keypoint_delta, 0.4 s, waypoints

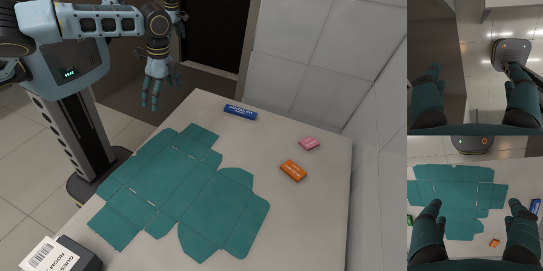R -111 429 586, 0 100 0, 51 0 86, 112, tips 19 -66 131, 19 66 131, -19 66 131, -19 -66 131. L -132 477 1113, 0 100 0, -51 0 -86, 112, tips 19 66 131, 19 -66 131, -19 -66 131, -19 66 131. Base. Camera 684, 3 72 69, 100 -4 0

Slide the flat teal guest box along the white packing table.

R499528500 L500528500 B500500500
